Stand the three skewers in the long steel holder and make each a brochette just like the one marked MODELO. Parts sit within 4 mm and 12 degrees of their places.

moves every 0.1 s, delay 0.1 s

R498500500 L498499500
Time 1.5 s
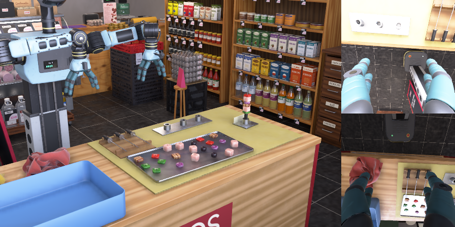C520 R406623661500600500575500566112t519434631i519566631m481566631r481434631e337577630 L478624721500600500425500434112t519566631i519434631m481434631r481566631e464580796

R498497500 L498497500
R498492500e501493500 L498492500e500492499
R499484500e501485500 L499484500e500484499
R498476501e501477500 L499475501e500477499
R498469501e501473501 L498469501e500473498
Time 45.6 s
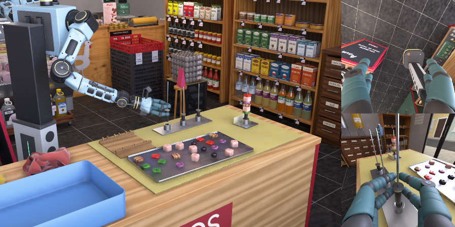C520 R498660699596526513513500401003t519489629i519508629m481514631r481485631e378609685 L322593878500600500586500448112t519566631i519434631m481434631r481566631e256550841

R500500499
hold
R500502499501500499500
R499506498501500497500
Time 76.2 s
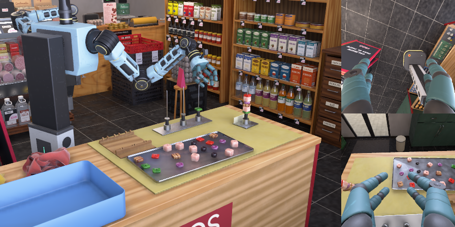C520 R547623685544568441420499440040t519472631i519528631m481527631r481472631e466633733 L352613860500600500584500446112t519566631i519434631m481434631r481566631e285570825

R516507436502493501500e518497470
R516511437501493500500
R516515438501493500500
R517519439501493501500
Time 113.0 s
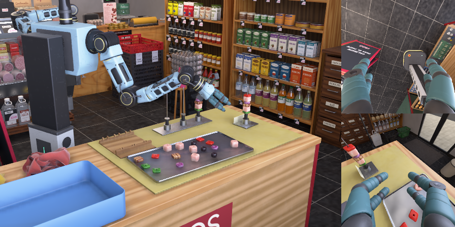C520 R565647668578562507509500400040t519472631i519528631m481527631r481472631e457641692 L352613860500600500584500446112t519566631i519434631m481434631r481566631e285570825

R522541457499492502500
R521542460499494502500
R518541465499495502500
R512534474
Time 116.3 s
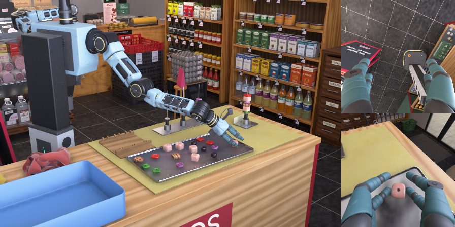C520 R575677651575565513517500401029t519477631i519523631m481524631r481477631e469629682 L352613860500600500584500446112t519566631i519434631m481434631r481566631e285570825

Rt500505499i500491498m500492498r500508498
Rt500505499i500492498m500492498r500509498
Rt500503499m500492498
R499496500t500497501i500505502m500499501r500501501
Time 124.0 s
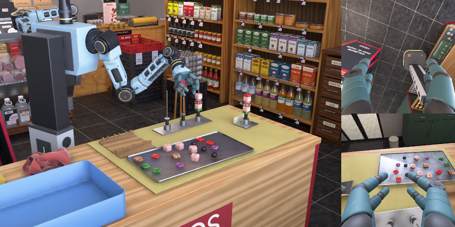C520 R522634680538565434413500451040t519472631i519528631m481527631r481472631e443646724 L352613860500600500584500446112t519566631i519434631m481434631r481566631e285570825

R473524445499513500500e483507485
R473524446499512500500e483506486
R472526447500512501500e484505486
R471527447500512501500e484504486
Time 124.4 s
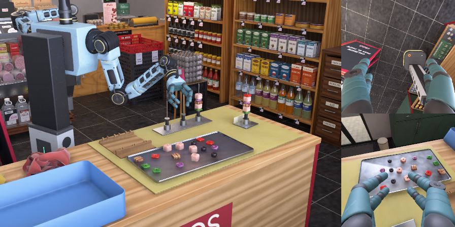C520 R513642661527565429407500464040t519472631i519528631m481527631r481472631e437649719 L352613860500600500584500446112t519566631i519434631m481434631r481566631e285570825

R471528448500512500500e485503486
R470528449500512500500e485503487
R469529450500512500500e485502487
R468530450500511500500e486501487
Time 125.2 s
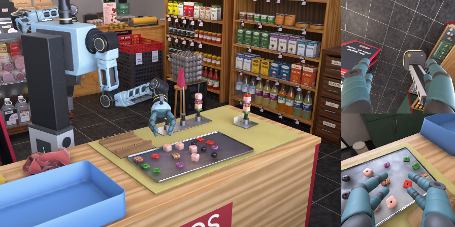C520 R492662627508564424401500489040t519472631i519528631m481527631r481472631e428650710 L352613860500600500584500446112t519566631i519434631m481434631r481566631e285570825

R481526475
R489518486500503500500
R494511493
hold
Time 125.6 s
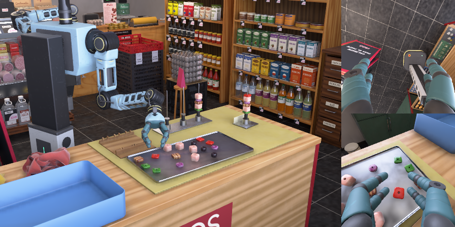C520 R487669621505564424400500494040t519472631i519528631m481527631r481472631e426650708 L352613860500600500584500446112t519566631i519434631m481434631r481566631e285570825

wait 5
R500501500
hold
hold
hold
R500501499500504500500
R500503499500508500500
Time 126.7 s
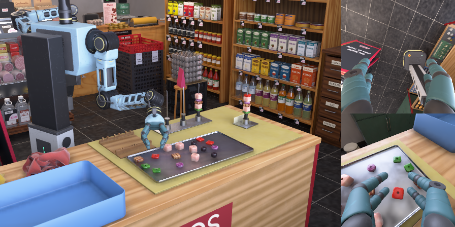C520 R487670621505564424400500494040t519472631i519528631m481527631r481472631e426650708 L352613860500600500584500446112t519566631i519434631m481434631r481566631e285570825

R500505499500513500500
R500508499500517501500
R500513499500517501500
R500518499500515500500
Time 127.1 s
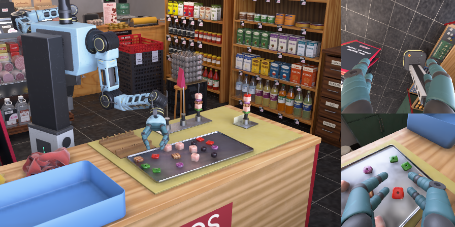C520 R487672621492564424400500510040t519472631i519528631m481527631r481472631e433650709 L352613860500600500584500446112t519566631i519434631m481434631r481566631e285570825

R500521499
R500519499500504500500
R499513499
hold
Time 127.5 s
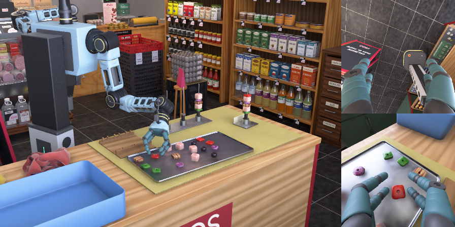C520 R487679620484564425402499520040t519472631i519528631m481527631r481472631e436649709 L352613860500600500584500446112t519566631i519434631m481434631r481566631e285570825

hold
R500503499501500500500
hold
Rt500505500i500495500m500496500r500504500
hold
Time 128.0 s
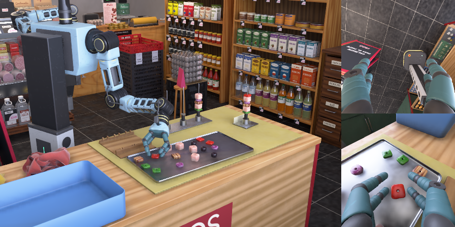C520 R487679620484564425402500521038t519473631i519527631m481527631r481472631e436649709 L352613860500600500584500446112t519566631i519434631m481434631r481566631e285570825

Rt500505500i500495500r500504500
Rt500503500i500496500m500496500r500505500
Rt500502500m500496500
Rm500496500
R499503499t500502499i500496499r500504499
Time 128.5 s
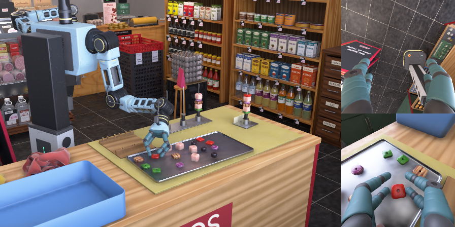C520 R487679621484564425402500521026t519479631i519521631m481524631r481473631e436649709 L352613860500600500584500446112t519566631i519434631m481434631r481566631e285570825

Rt500506498i500491497m500492498r500509498
R500501499
R500492499i500494498m500493498e499500497
R501480500t500496502i500506502m500500501r500503501e500500497
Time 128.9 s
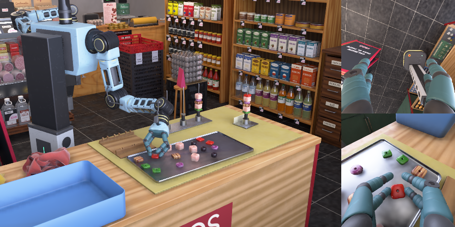C520 R487679621484564425402499521013t519484629i519513629m481521630r481477630e436649709 L352613860500600500584500446112t519566631i519434631m481434631r481566631e285570825

R504463504500498500500t500495502m500500501e502500499
R508451511500495500500i500507502r500503501e504499502
R515448522500492500500m500498500r500503500e506499506
R521451533500490500500r500503500e507499510
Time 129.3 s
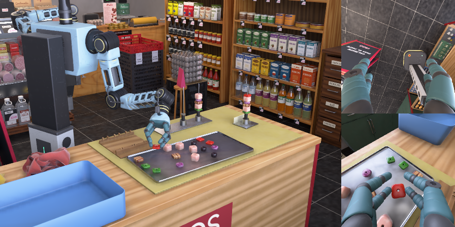C520 R489664624488564425401500516025t519479631i519520631m481523632r481478632e437649709 L352613860500600500584500446112t519566631i519434631m481434631r481566631e285570825

R526457542500489500500m500497499r500503499e508499514
R528462547500488500500m500496499e508498516
R529467550500487500500r500504499e507497517
R530471553500486500500m500496499e507497517
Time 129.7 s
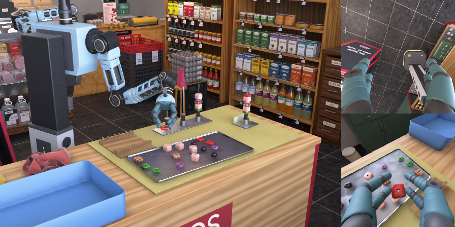C520 R499650640499564423400500501025t519479631i519521631m481523632r481478632e440649715 L352613860500600500584500446112t519566631i519434631m481434631r481566631e285570825

R530474554500486500500r500504499e507497517
R530476555500485500500m500495499e508496517
R530478556501485500500e508495517
R530480557501485500500e509495517
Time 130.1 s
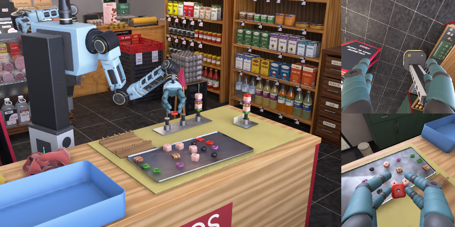C520 R509641660512564424401500484025t519479631i519521631m481522632r481478632e442647721 L352613860500600500584500446112t519566631i519434631m481434631r481566631e285570825

R530481558501485500500m500495499e510494517
R530482558500484500500r500505498
R529483559500484500500m500494499e509490527
R529484559500485500500e509487534
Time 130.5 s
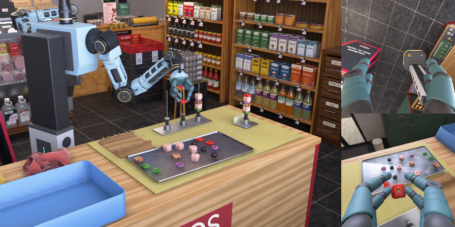C520 R520635680525564428406499467025t519479631i519521631m481522632r481478631e445645727 L352613860500600500584500446112t519566631i519434631m481434631r481566631e285570825

R528484560501485499500m500494498
R527484560501486499500m500494498
R526485560501487499500
R526487560500487500500m500494498
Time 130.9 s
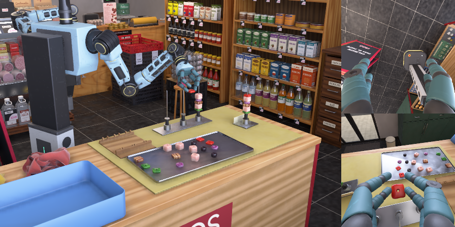C520 R529629702537565433413500452025t519479631i519521631m481522631r481478631e448640738 L352613860500600500584500446112t519566631i519434631m481434631r481566631e285570825

R525488559500488500500r500506498
R523490557500490500500e511485517
R518494546501492500500
R513498532r500507498
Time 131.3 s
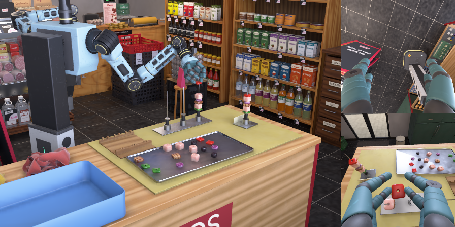C520 R537626722544564438419499441025t519479631i519521631m481522631r481478631e452635744 L352613860500600500584500446112t519566631i519434631m481434631r481566631e285570825

R507500517501497499500r500507499
R503500508
R501500502m500493498
R500500500500499500500
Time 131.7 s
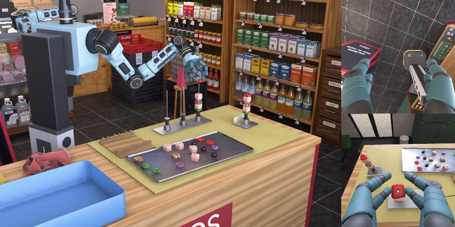C520 R539625727547564439420500439025t519479631i519521631m481522631r481478631e453634745 L352613860500600500584500446112t519566631i519434631m481434631r481566631e285570825

Rr500507498
hold
Rr500508498
R500501499
R498506500
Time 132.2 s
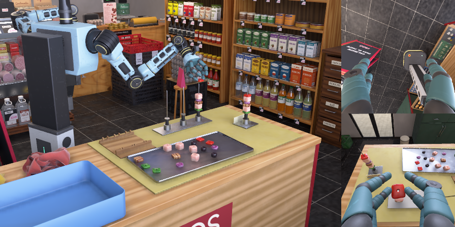C520 R539626727547564439421500439025t519479631i519521631m481522631r481478631e453634745 L352613860500600500584500446112t519566631i519434631m481434631r481566631e285570825

R497512501
R497517501
R498520500r500508498
R499527499m500492498
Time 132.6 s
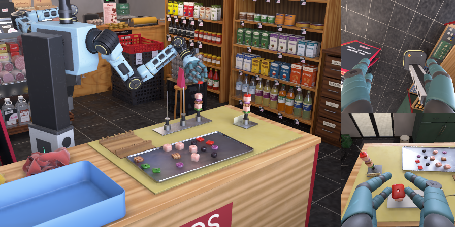C520 R538630728547564439421500439025t519479631i519521631m481522631r481478631e450636745 L352613860500600500584500446112t519566631i519434631m481434631r481566631e285570825

R499533498
R499532499
R499526499r500509498
R500515499
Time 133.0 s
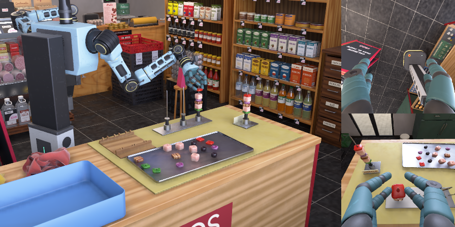C520 R538640727547564439421500439025t519479631i519521631m481522631r481478631e446639742 L352613860500600500584500446112t519566631i519434631m481434631r481566631e285570825

hold
hold
R500502499r500509497
hold
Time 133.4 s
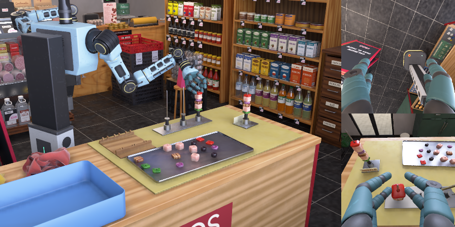C520 R538643728547564439421500439025t519479631i519521631m481522631r481479631e445639742 L352613860500600500584500446112t519566631i519434631m481434631r481566631e285570825

R501502499500500501500t500494500i500506500m500498499r500503498
Rt500493500i500507500m500500499r500500498
Rt500494500i500506500m500501499r500499499
Rm500501499r500498499
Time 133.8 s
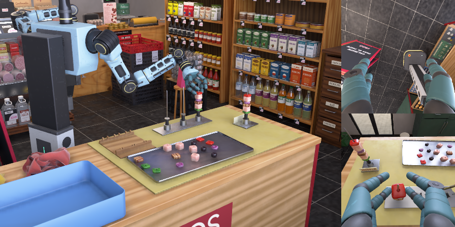C520 R538643728546565439421499439037t519473631i519526631m481523631r481478630e446639742 L352613860500600500584500446112t519566631i519434631m481434631r481566631e285570825

Rm500502500r500497500
Rm500502500r500497500
R500498498m500503501r500496501
R500490498m500503501
R500480498
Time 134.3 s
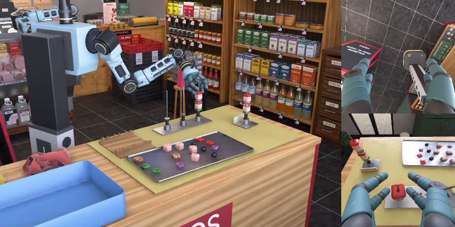C520 R538642727546564439421499439040t519472631i519528631m481526631r481473630e446639742 L352613860500600500584500446112t519566631i519434631m481434631r481566631e285570825

R500468498m500502500
R500461495
R500465484500498500500
R500477471500495500500e508503491
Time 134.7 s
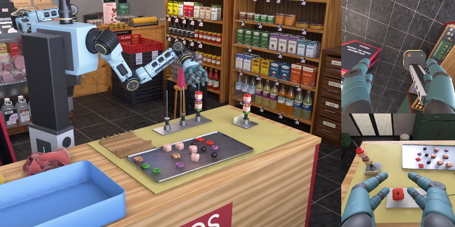C520 R538631726547565440421500438040t519472631i519528631m481528631r481473631e450636744 L352613860500600500584500446112t519566631i519434631m481434631r481566631e285570825

R499493455500491500500e500512480
R499504444500488500500e494518473
R498513438500486500500e488519469
R498517437500485500500e485519466
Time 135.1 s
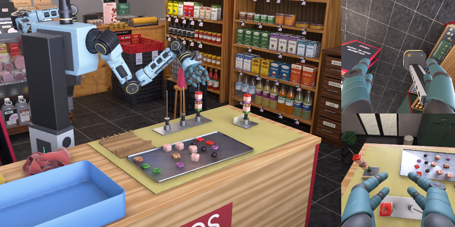C520 R539630709554565447430500429040t519472631i519528631m481528631r481473631e448641736 L352613860500600500584500446112t519566631i519434631m481434631r481566631e285570825

R497519437500483500500e483518464
R496520437500482500500e483516462
R495520436500481499500e483514460
R495520436500481499500e484511458
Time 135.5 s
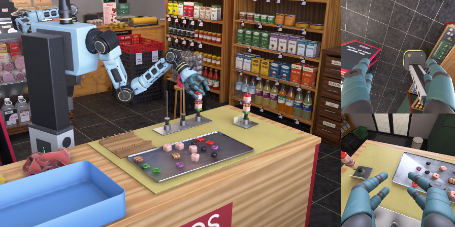C520 R538638688564566460447500415040t519472631i519528631m481528631r481473631e443647723 L352613860500600500584500446112t519566631i519434631m481434631r481566631e285570825

R495521437500481499500e485508456
R494521437500480500500e487505454
R494520437500480500500e489502452
R493519437500480500500e491499451
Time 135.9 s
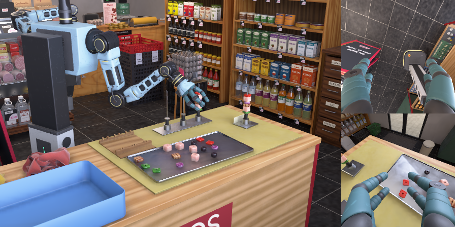C520 R537645666572566476468499405040t519472631i519528631m481528631r481473631e439649707 L352613860500600500584500446112t519566631i519434631m481434631r481566631e285570825

R493518437501481499500e493495450
R493518437501482499500
R492518437501483499500
R492517438500484499500
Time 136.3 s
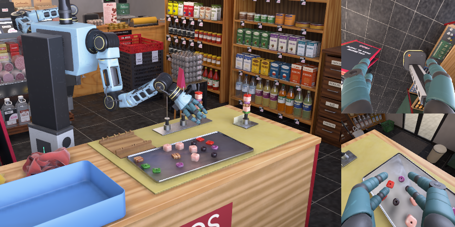C520 R535652644575565493491500400040t519472631i519528631m481528631r481473631e437646690 L352613860500600500584500446112t519566631i519434631m481434631r481566631e285570825

R491516439500486499500
R492515444500488500500
R493514457500491500500
R495512471500494500500
